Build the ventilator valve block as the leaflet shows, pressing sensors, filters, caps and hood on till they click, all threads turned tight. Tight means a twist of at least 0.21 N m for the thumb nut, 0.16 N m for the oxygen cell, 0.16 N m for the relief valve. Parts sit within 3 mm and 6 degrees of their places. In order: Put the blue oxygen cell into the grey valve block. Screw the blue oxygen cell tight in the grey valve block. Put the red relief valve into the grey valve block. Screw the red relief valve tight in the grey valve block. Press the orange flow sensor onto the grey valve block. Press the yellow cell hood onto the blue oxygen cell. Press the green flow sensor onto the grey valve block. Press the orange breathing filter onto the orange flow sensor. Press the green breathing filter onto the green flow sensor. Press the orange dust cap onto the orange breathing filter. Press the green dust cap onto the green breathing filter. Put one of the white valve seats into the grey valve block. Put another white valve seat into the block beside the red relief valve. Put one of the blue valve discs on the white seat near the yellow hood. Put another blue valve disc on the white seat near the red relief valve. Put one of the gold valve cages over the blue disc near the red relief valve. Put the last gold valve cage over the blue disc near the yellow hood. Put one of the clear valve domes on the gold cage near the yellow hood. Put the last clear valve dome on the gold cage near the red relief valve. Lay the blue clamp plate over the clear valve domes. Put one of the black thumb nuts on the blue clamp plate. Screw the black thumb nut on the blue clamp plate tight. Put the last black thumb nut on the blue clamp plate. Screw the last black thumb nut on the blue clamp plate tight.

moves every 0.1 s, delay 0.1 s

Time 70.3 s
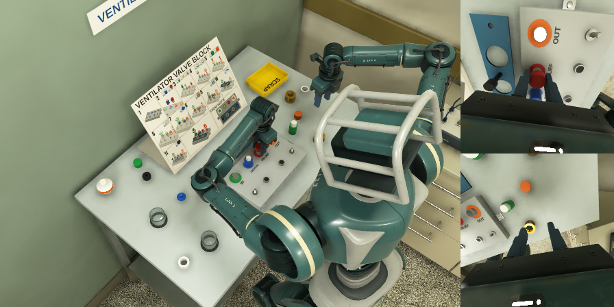C555 R581791509500600500575500566041e653723489 L525811474501600499566499425028e485767412

hold
L499500501501522500500
L499500501501544500500
L499500501501554500500
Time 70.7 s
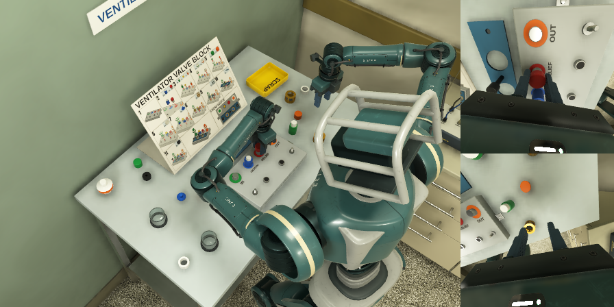C555 R581791509500600500575500566041e653723489 L525811474501600499533499406028e485765412

L499500502501555500500
L499500502501555500500
L499499502501555500500
L499499502501555500500
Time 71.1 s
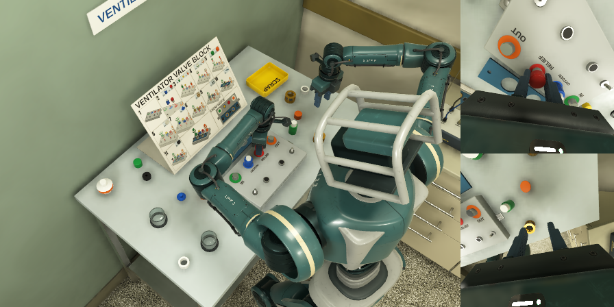C555 R581791509500600500575500566041e653723489 L525811474500600499457499409028e484762412

L499499502501556500500
L499499502501555500500
L499499502501555499500e498497499
L499499502501555499500
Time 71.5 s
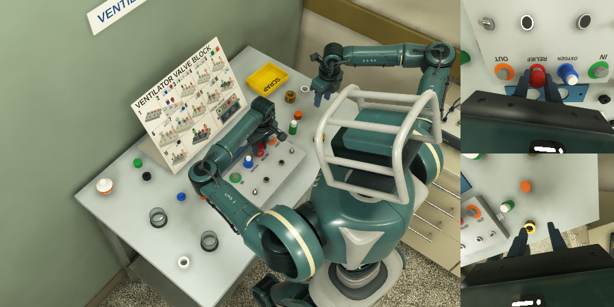C555 R581791509500600500575500566041e653723489 L525811474500600499406499466028e483760413

L499499502501555499500
L499499502501555499500
L499499502501555499500
L499499502501555499500
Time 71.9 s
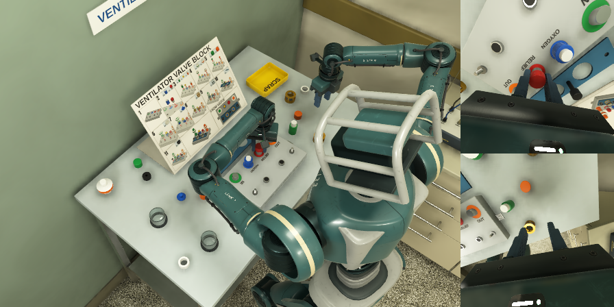C555 R581791509500600500575500566041e653723489 L525811474499600499405500533028e483758413

L499499502501555499500
L500499502501555499500
L500499502500554499500
L500499502500555499500
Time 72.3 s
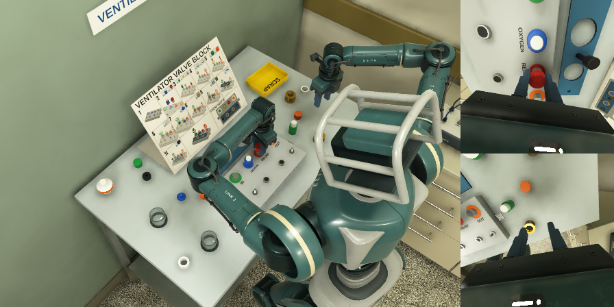C555 R581791509500600500575500566041e653723489 L525811474499600500455500589028e482755413

L500499502500555499500
L500499502500555499500
L500499502500555499500
L500499502500555499500
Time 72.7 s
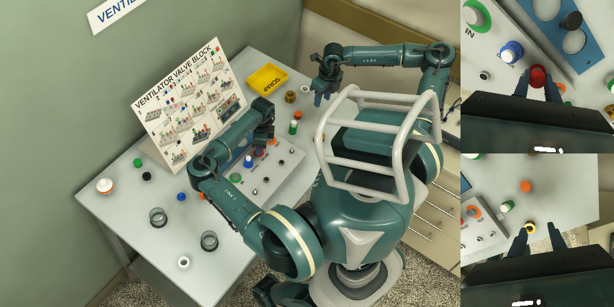C555 R581791509500600500575500566041e653723489 L525811474500600500531500595028e482754413

L500499502500555500500
L499499501500555500500
L499499501500556500500
L499499501500555500500
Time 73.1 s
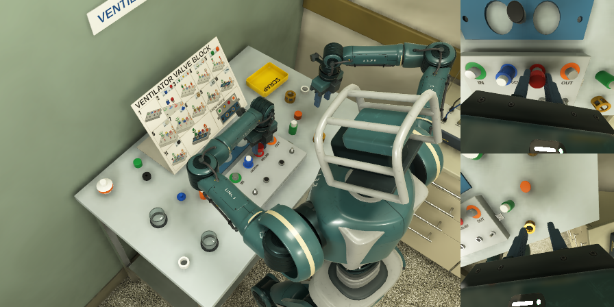C555 R581791509500600500575500566041e653723489 L525811474500600500589500545028e482752413

L499499501500555500500
L499499501501555500500
L499499501501551500510
L499499501500533500500
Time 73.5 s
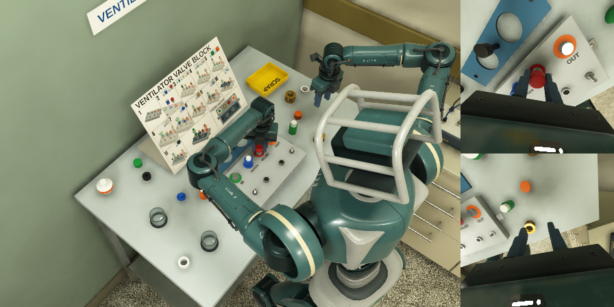C555 R581791509500600500575500566041e653723489 L525811474500600500596500472033e482751413

L500499501500514500500
hold
L500500500500496500500
L500500500500478500500
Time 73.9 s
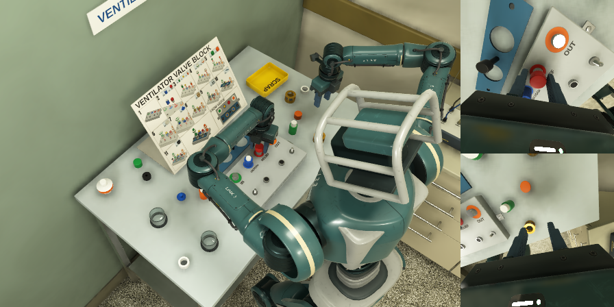C555 R581791509500600500575500566041e653723489 L525811474500600500594500465038e482751413

L500500500500459500500e500506499
L500500500500448500500
L500500500500446500500
L500500500500446500500
